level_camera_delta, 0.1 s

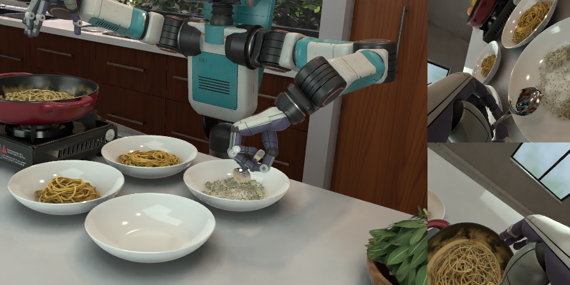R -364 183 1304, 0 100 0, -71 0 -71, 93, tips 15 -10 122, 21 103 119, 4 105 123, -13 105 119, -28 101 98. L 78 384 969, -16 95 -26, 95 8 -29, 0, tips 18 -32 105, 20 -49 107, 6 -31 90, -9 -33 100, -18 -32 71. Camera 490, 2 32 95, 100 -5 0

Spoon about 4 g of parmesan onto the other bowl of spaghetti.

R500500500 L500500500500500500500t499499499i501504498m499496507r501504495l500500500
